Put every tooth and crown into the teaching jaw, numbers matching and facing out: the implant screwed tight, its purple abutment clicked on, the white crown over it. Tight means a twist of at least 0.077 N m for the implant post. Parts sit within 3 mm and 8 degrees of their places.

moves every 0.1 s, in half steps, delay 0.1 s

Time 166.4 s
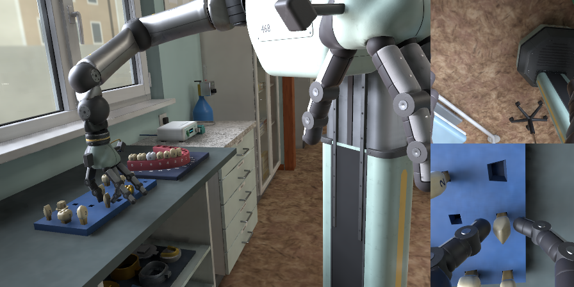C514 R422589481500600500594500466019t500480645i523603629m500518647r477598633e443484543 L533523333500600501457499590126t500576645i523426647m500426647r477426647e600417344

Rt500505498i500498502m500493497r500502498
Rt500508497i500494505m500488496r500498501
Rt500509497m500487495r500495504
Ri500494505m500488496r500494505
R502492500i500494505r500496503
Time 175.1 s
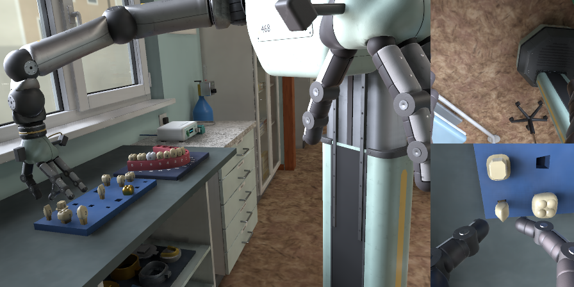C514 R388579467500600500594500466025t500478645i523603629m500520646r477602629e437479514 L533523333500600501457499590126t500576645i523426647m500426647r477426647e600417344

R502512500
R500522502
R502528502
R502532502
R502528502
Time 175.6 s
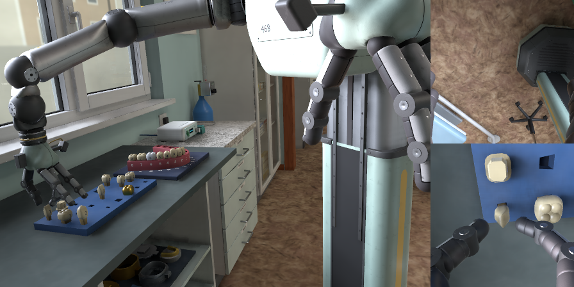C514 R388584466500600500594500466025t500478645i523603629m500520646r477602629e437481513 L533523333500600501457499590126t500576645i523426647m500426647r477426647e600417344

R502520502
R502514502
hold
hold
hold
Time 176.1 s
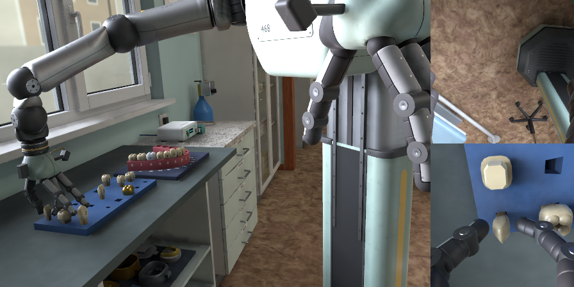C514 R388589466500600500594500466025t500478645i523603629m500520646r477602629e438485511 L533523333500600501457499590126t500576645i523426647m500426647r477426647e600417344

Rt500503500m500497500
Rt500504500m500495500
Rt500504500
Rt500504500m500495500
Rt500504500
Rt500502500i500499501m500496499r500499501
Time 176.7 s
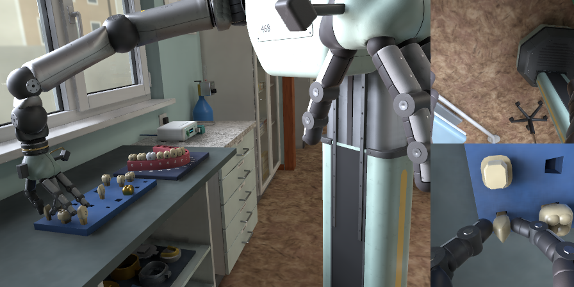C514 R388589466500600500594500466015t500482645i523603629m500515647r477602629e438484511 L533523333500600501457499590126t500576645i523426647m500426647r477426647e600417344

Rt500505498i500497503m500491496r500495504
Rt500507497i500494505m500487495r500494505
R502492504i500493506r500494505
R502480504t500508497i500493505r500494505
R502462502i500494505r500494505
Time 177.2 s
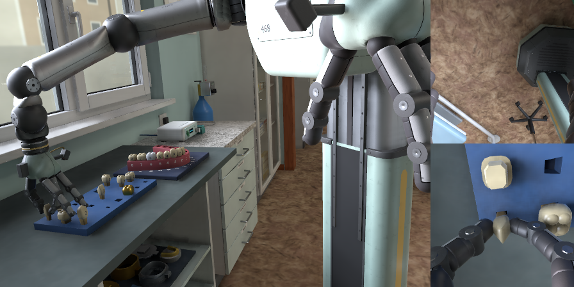C514 R388588466500600500594500466012t500484644i523597634m500513646r477596634e438484511 L533523333500600501457499590126t500576645i523426647m500426647r477426647e600417344

R502442502i500493505r500493505
R510428513i500493504r500493504
R524422531500498500500e499446555
R541434557i500496502r500495503e504444582 Le492502499
R559458581498498498500i500494503r500493504e515462607
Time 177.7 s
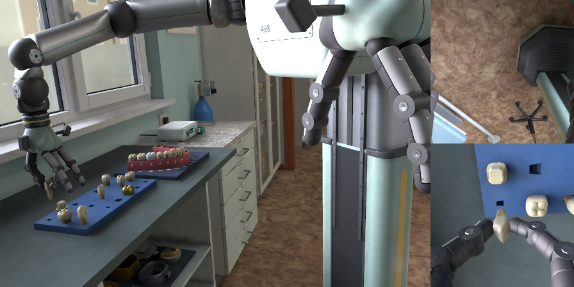C514 R391571470499600500594501467012t500484644i523586641m500513646r477587641e437474520 L533523333500600501457499590126t500576645i523426647m500426647r477426647e600417344

R571480598500496498500i500493504
R573494602500496498500
R573498600500496498500
R573500600500496498500
R573500600500494498500
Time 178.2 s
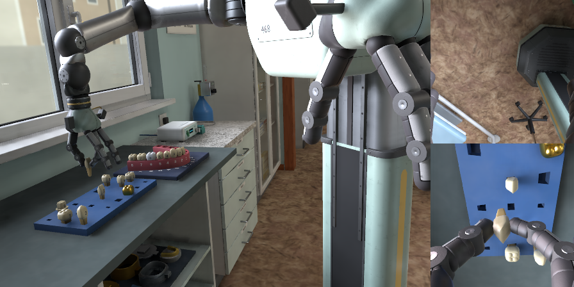C514 R410567496500600500595500470012t500484644i523580645m500513646r477581644e445469552 L533523333500600501457499590126t500576645i523426647m500426647r477426647e600417344

R573498598500494498500
R573498600
R573500598502496500500
R575500599502494498500
R573498598500494498500
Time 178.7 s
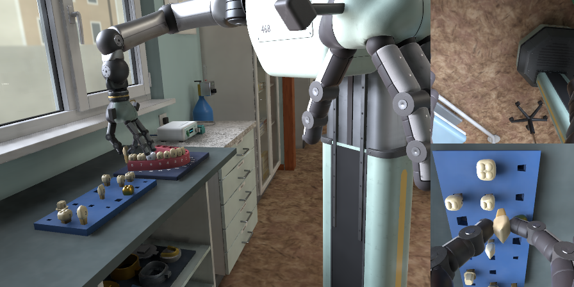C514 R430567523500600500597500475012t500484644i523579645m500513646r477581644e465471578 L533523333500600501457499590126t500576645i523426647m500426647r477426647e600417344

R571498602500494500500
R569500602500496500500
R567500602500496498500
R562500607502496498500e608484539
R559498603502496500500e598458526 Le496498499
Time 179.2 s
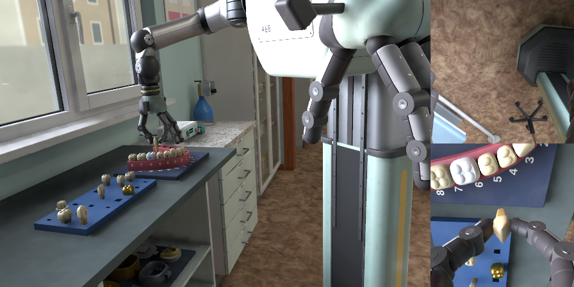C514 R448567551501600499598499479012t500484644i523579645m500513646r477581644e496474596 L533523333500600501457499590126t500576645i523426647m500426647r477426647e600417344

R560498593e591444517
R558498579502498500500e578456508
R550500564
R543502541500498500500
R537502520
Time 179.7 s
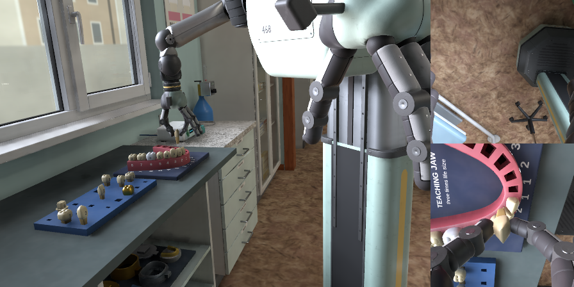C514 R462568572501600500598499481012t500484644i523579645m500513646r477581644e519463600 L533523333500600501457499590126t500576645i523426647m500426647r477426647e600417344

R525500505
hold
R504500500
hold
hold
